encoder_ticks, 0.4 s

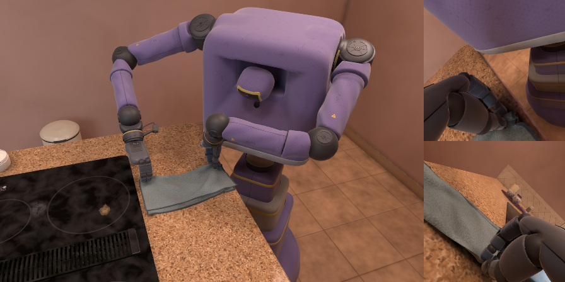R joints 54 62 -75 105 68 -23 -2, 491 -237 24, 19 18 -96, 68 68 26, 0, tips 17 29 105, 26 40 106, 7 40 106. L joints 64 2 -83 89 80 -79 -52, 324 -79 21, 14 15 -98, 69 69 21, 0, tips 17 -34 107, 26 -45 108, 7 -45 108. Torso joints 416. Camera 1125 265 732, -74 -33 -58, -43 90 3
2663,2752,1197,3244,2823,1782,2025,0,17,29,105,26,40,106,7,40,106,2780,2069,1105,3055,2963,1148,1451,0,17,-34,107,26,-45,108,7,-45,108,416

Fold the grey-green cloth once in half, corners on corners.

2666,2755,1201,3252,2822,1775,2032,0,18,36,102,26,43,104,7,46,105,2784,2071,1108,3063,2966,1143,1457,0,18,-42,103,26,-43,104,7,-47,106,416
